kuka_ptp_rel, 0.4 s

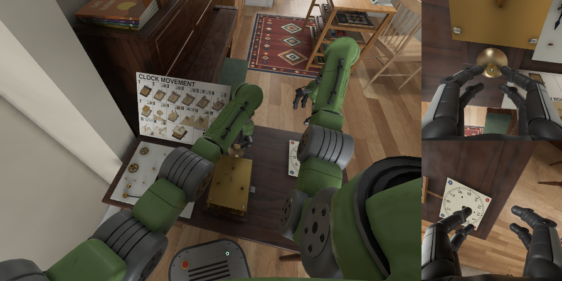R joints 35 23 66 23 58 -145 23, 521 -501 204, 0 0 -100, 100 0 0, 69, tips 18 -43 146, 18 43 147, -18 43 147, -18 -43 147. L joints -45 41 36 18 39 -117 -26, 500 -220 114, 0 0 -100, 34 94 0, 28, tips 19 22 147, 18 -21 147, -18 -22 147, -18 22 147. Torso joints 699. Base. Camera 104 -19 754, 55 -12 -82, -21 -98 0

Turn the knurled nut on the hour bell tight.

R: PTP_REL {A1 0.03, A2 -0.12, A3 -0.22, A4 0.25, A5 -0.15, A6 0.21, A7 -0.18}
R: GRIP(69.5)
L: PTP_REL {A1 0.89, A2 -5.32, A3 6.62, A4 -0.61, A5 0.55, A6 -0.94, A7 49.76}
L: GRIP(28.0)
SET_torso({t1 1.7})
